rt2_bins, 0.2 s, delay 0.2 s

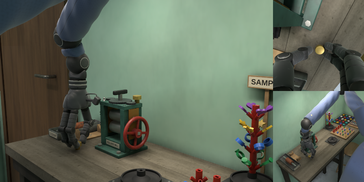R 579 88 852, -4 -2 -100, -86 -50 5, 30, tips 0 -27 177, 15 25 178, -15 25 178. Camera 226 -844 1172, 53 83 -15, 84 -54 -1

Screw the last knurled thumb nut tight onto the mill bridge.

0 128 128 128 128 128 128 214 128 131 128 128 125 128 128 124 128
